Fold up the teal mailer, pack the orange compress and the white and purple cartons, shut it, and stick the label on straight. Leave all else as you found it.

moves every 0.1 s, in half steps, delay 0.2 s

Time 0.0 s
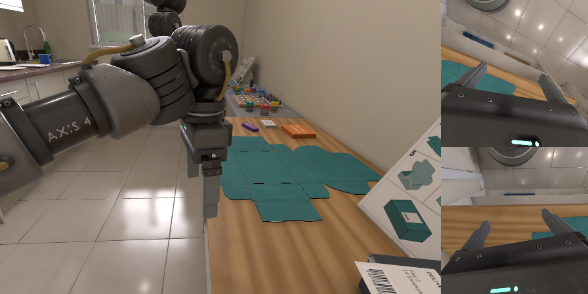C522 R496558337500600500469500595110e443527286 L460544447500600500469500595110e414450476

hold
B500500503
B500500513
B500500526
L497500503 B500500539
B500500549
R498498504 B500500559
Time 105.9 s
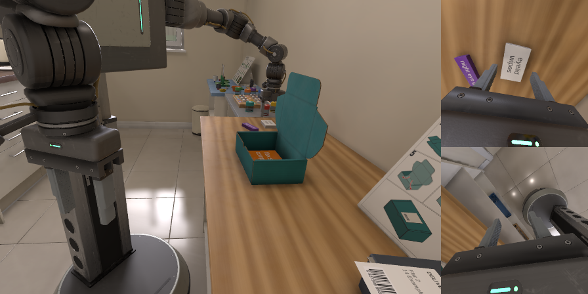C522 R456559322500600500404500527060e421461282 L565582544500600500599500510070e515478557

L499520498
hold
L498498501500500500497
hold
L500500500500500500497
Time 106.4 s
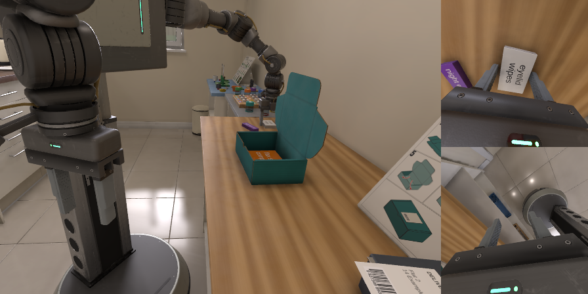C522 R456559322500600500404500527060e421461282 L565590544500600500599500510064e519480553

hold
L498500501500500500497
hold
L500500500500500500497
hold
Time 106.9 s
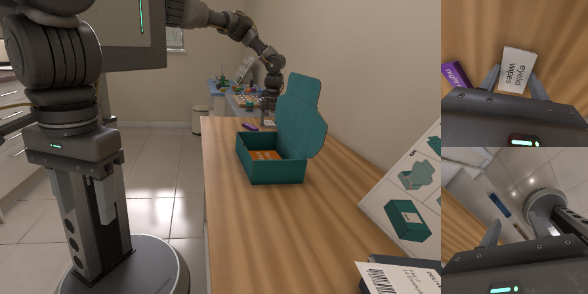C522 R456559322500600500404500527060e421461282 L565590544500600500599500510058e519480553

L500500500500500500497
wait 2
L500480500
L500446500
L498420494
L492412488
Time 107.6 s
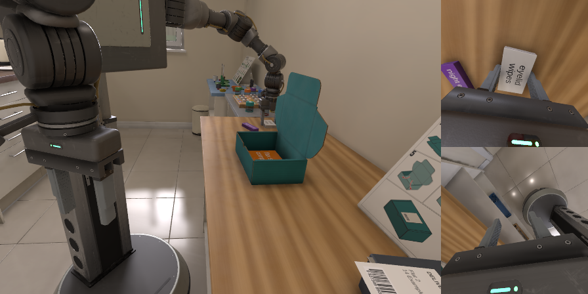C522 R456559322500600500404500527060e421461282 L565589544500600500599500510055e518479554

L478424469
L457446439
L442468415
L436484405498498501500
L433492399
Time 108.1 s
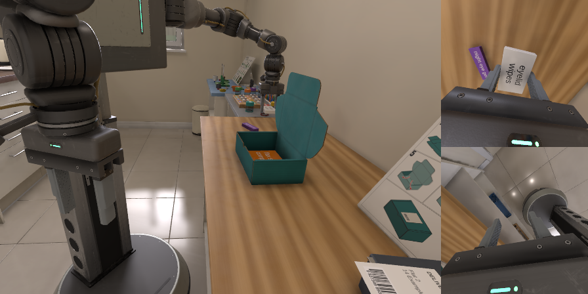C522 R456559322500600500404500527060e421461282 L560570537501600500599499510055e510476561

L430494399498498501500
L432492400
L432494398500498503500
Re501500502 L439494397e563492448
L445492391498498501500e577488430
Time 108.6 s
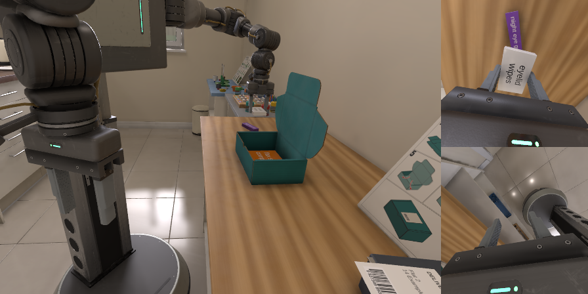C522 R456559322500600500404500527060e421461282 L541567509501600500599499512055e515476556

L458490388
L468492384498498501500
L485494383
L501496385
L515498389e557490376
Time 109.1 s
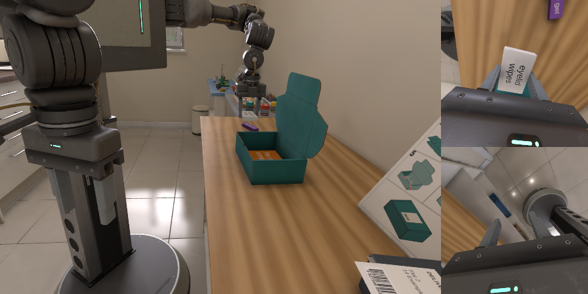C522 R456559322500600500404500527060e421461282 L530565482501600500599499513055e533474538

L523500395e543490385
L531502399500498500500e534496399
L535504403e524500402
L539504402e519502409
L541504401e513500409
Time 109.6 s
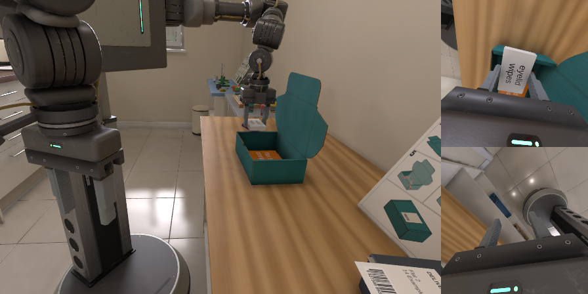C522 R456559322500600500404500527060e421461282 L536565451500600501599500514055e549472502

L529504424
L512500463
L502498493
hold
hold
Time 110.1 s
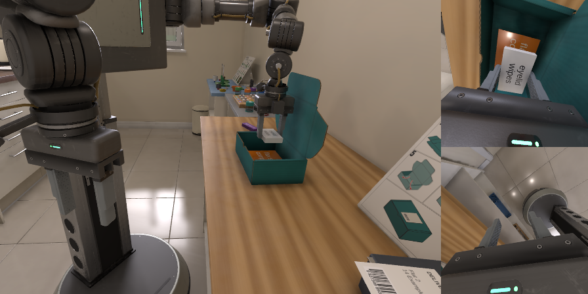C522 R456559322500600500404500527060e421461282 L543566432500600501599500514055e551472487

hold
hold
L502500499
L503500500
hold
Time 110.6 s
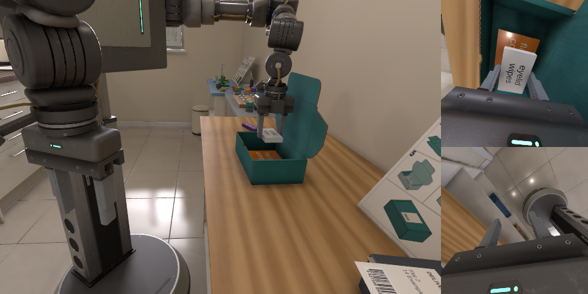C522 R456559322500600500404500527060e421461282 L543565433500600500599500514055e551472487

hold
hold
L499528498
L497554500
L498570501
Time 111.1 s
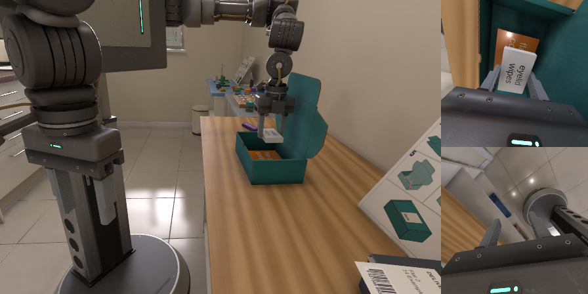C522 R456559322500600500404500527060e421461282 L543566433500600500599500514055e551472487

L501570502
L500560503
L498540501500500500515
L500520500
hold
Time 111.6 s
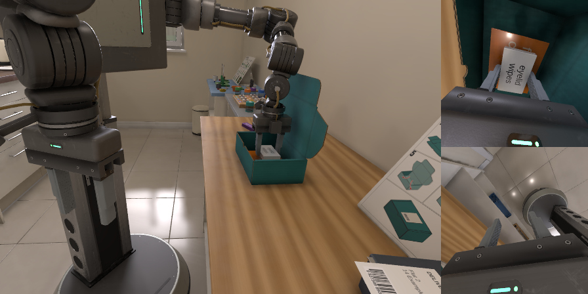C522 R456559322500600500404500527060e421461282 L543582433500600500599500514055e551484485

hold
L500492500e501490502
L500454500e504464507
L495414504e504440517
L485410529e502440538
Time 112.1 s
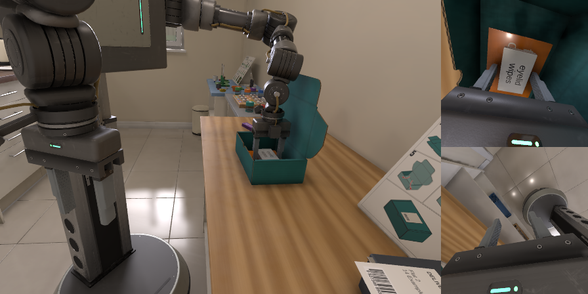C522 R456559322500600500404500527060e421461282 L543584433500600500599500514070e551485485

L472428559e497454564
L460458588e491470584
L455480606
L458492616
L464496619500500500497
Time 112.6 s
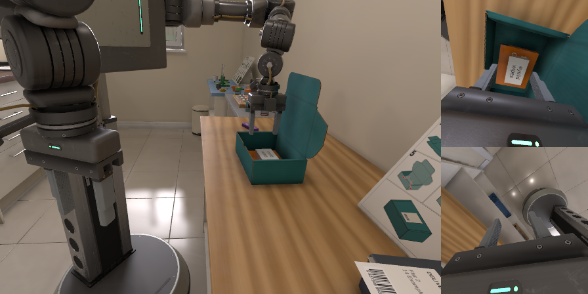C522 R456559322500600500404500527060e421461282 L538565444500600500599500514070e550472497

L476500619500496500500
L488504620501494502497
L499508623501494502500
L509512622500492500497
L517516620500484500500
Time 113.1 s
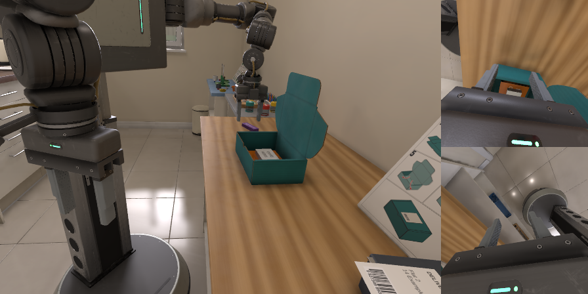C522 R456559322500600500404500527060e421461282 L530565475500600500599500516066e538473530

L524518619500476500497
L532522616502474499500
L536526614503474500497
L538526613501472502500
L534524606500474500497e445506532
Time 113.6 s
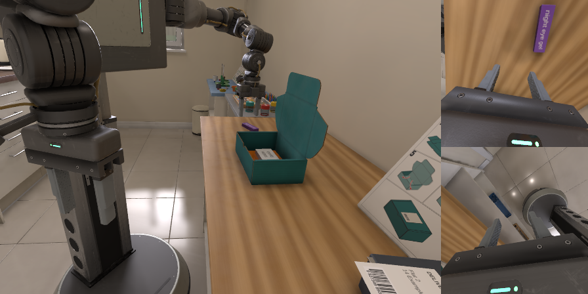C522 R456559322500600500404500527060e421461282 L535570510500600500594500534057e509476561

L521514567500484497500e466506519
L507504523502494499497e488506505
Le502502499
L502498496502500499497
hold
